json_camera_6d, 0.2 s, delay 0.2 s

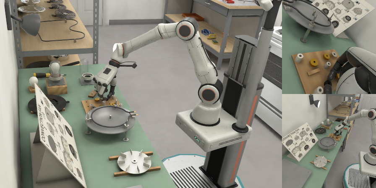R -199 31 1793, -11 90 43, -55 31 -78, 5, tips 25 47 155, 25 83 157, 9 63 90, -14 58 81, -31 58 73. Base. Camera 919, 8 -87 -48
{"arm": {"position": [-0.199, 0.031, 1.793], "rotation": [0.828, 0.321, -0.459, -0.550, 0.306, -0.777], "gripper": 0.005, "thumb": [0.025, 0.047, 0.155], "index": [0.025, 0.083, 0.157], "middle": [0.009, 0.063, 0.090], "ring": [-0.014, 0.058, 0.081], "little": [-0.031, 0.058, 0.073]}, "base": [0.000, 0.000, 0.000]}

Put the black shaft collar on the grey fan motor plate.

{"arm": {"position": [-0.198, 0.023, 1.789], "rotation": [0.828, 0.321, -0.460, -0.550, 0.307, -0.777], "gripper": 0.000, "thumb": [0.025, 0.054, 0.152], "index": [0.027, 0.075, 0.154], "middle": [0.009, 0.065, 0.089], "ring": [-0.014, 0.062, 0.079], "little": [-0.031, 0.059, 0.072]}, "base": [0.000, 0.000, 0.000]}
